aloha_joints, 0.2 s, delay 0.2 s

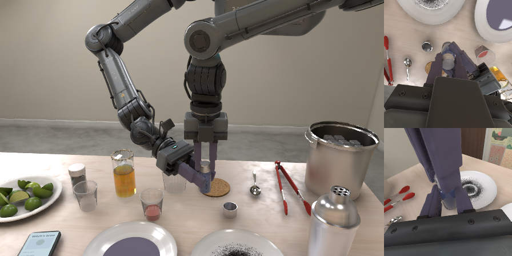R joints 41 48 -94 95 4 22 -137, 418 -37 153, 25 93 -26, 97 -26 0, 29. L joints 88 1 -112 88 -68 -2 -161, 417 -38 191, 0 0 -100, 37 -93 0, 23. Torso joints 707. Base. Camera 987 182 545, -84 -37 -40, -41 91 0
[1.528, 0.014, -1.950, 1.534, -1.193, -0.028, -2.811, 0.25, 0.718, 0.831, -1.634, 1.660, 0.077, 0.376, -2.383, 0.30, 0.707, 0.000, 0.000, 0.000]

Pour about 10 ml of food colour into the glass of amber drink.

[1.476, 0.026, -1.893, 1.505, -1.244, -0.068, -2.276, 0.00, 0.668, 0.835, -1.618, 1.684, 0.141, 0.306, -2.382, 0.00, 0.711, 0.000, 0.000, 0.000]
